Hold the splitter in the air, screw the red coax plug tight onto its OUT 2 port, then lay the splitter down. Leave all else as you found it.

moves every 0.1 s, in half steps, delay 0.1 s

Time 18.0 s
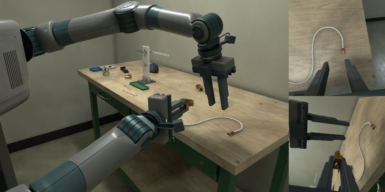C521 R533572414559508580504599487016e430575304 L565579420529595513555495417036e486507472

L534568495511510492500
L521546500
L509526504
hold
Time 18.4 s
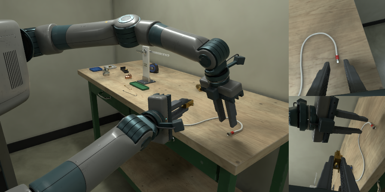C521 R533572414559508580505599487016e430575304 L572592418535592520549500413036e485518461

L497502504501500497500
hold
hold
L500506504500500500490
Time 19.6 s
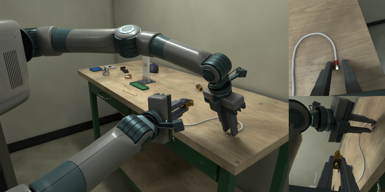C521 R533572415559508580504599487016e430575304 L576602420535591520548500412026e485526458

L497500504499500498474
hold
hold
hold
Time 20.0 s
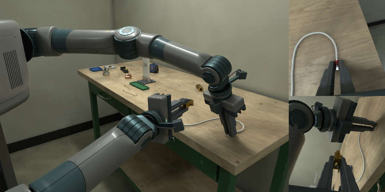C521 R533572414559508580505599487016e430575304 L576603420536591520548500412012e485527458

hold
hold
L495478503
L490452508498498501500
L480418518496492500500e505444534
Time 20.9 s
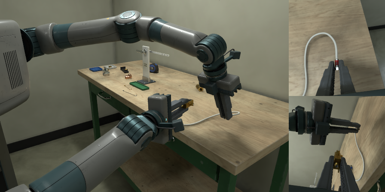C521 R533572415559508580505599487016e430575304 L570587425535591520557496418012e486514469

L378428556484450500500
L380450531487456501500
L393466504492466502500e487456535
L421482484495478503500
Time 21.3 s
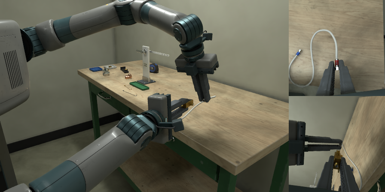C521 R533572415559508580505599487016e430575304 L552575432532593520576488436012e484498488

L448490476
L472496481
hold
hold
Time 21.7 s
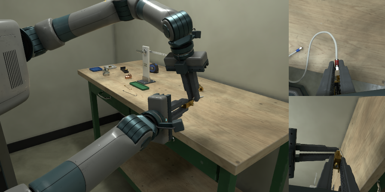C521 R533572415559508580504599487016e430575304 L544574429529593521580488441012e483494488

R496496502
hold
hold
hold
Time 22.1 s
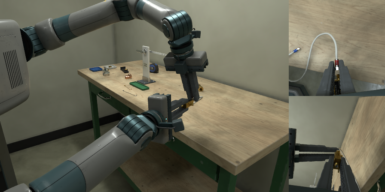C521 R533572415559508580505599487016e430575304 L543574429529593521580488441012e483494488

hold
hold
hold
L497498499
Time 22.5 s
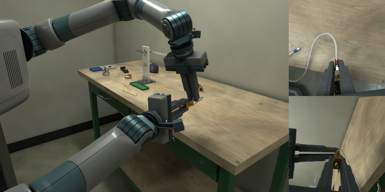C521 R533572414559508580505599487016e430575304 L543574429529593521580488441012e483494488

hold
hold
L497498499500496500500
L495498498499490503500
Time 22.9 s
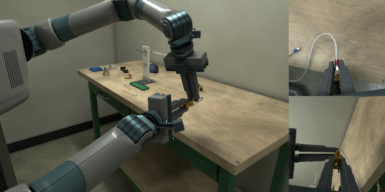C521 R533572414559508580505599487016e430575304 L543574428529593521580488441012e483494488

L494496497499488503500
L492496493
L492496493
L493498495
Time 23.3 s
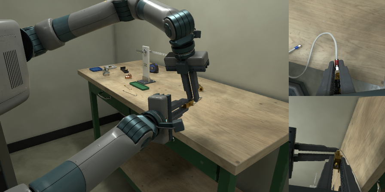C521 R533572414559508580504599487016e430575304 L543574428526594522583489446012e483495486

L493498495
L493498495
hold
L494498497
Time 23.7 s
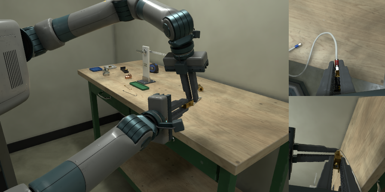C521 R533572414559508580504599487016e430575304 L542574426527594522583489446012e483494485

L496496497
L496498497
hold
hold
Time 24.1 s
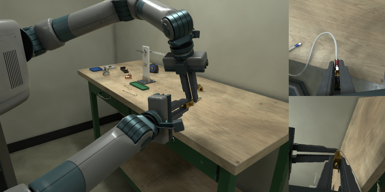C521 R533572414559508580504599487016e430575304 L542573426527594522583489446012e483494485

hold
L496498500
hold
R497496506e506496503
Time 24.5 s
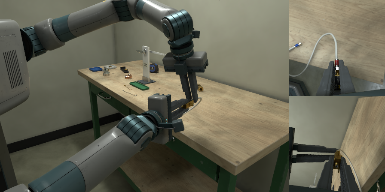C521 R533572414559508580504599487016e430575303 L542573426527594522583489446012e483494485

Re510482497
Re512472493
Re514466492
R498496505508500511500e513468495
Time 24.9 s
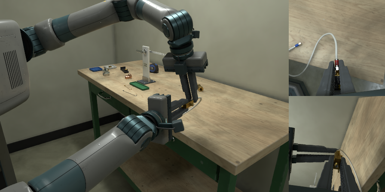C521 R533572414559508580505599487016e431573302 L542573426527594522583489446012e483495485

R498496505523502529500e510476497
R497496506542506557500e511476499
R497496506561508583500e513462495
R497496506575510603500
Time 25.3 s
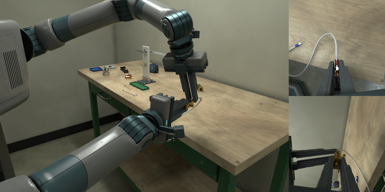C521 R533572414559508580485599501016e432567301 L542573426527594522584489446012e483494485

R497496506582512612500
R497498506584512616500
R497498506586512615500
R497498506586512615500
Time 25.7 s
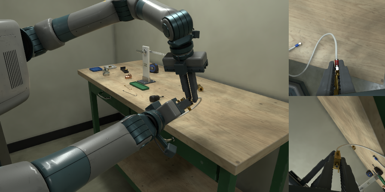C521 R533572414559508580434561543016e435558299 L541573426527594522583489446012e483494485

R497498506586512615500
R497496506587510617500
R495496507587510617500
R495496507587510617500
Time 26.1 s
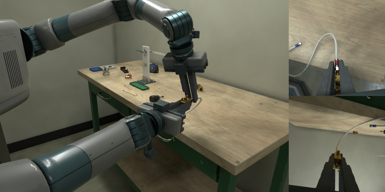C521 R533572414560508580422484560016e435556299 L541574426526594522583489446012e483494485

R495496507586510615500
R497496506586510615500
R497496506588510614500
R497496506588510616500
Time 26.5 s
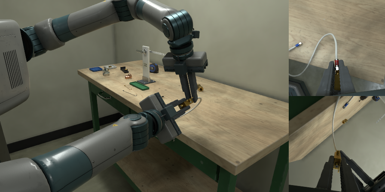C521 R533572414560509580460417539016e435556298 L541573426526594523584490446012e483494485

R497496506588510616500
R497496506587510617500
R498496508586510615500
R498494508586510615500
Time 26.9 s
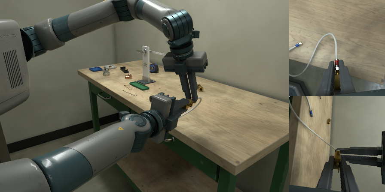C521 R533572414559509580524403493016e435556299 L541573426526594523584489446012e483494485

R497496506588510614500
R497494506588512616500
R497496506588512616500
R497496506588510616500
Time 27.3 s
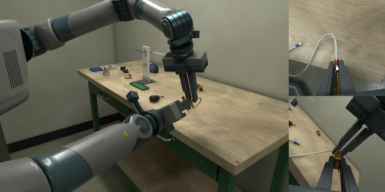C521 R533572414560509580573451451016e435556299 L541573426527594523583489446012e483494485

R498496505588510614500
R498496505588510614500
R498496505586512615500
R498496505586512615500
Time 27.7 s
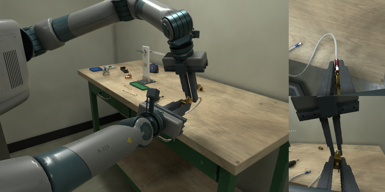C521 R533572414559509580575531442016e436554299 L541573426527594523583489446012e483494485

R497496506587512617500e510488506
R497496506588512616500e509484504
R496498505588514616500e511472503
R496496505588514616500
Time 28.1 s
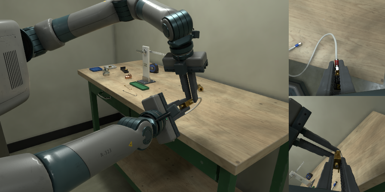C521 R533572414559509580530590469016e436553298 L541573426527594522583489446012e483495485

R495498503586512615500e518440504
R494498501576510602500
R494498501562508584500
R494498501542506557500
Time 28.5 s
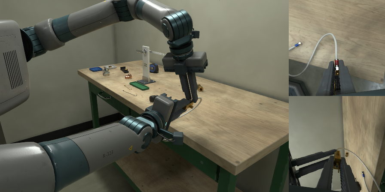C521 R533572414559508580468594514016e438546298 L541574426527594522583489446012e483495485

R494498501522504531500
hold
hold
R495498503500500500500
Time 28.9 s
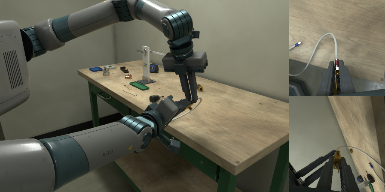C521 R533572414559508580452583527016e438544298 L541574425526594522583489446012e483495485

hold
hold
hold
R496498505 L499496503499500498510
R497498506496500497500
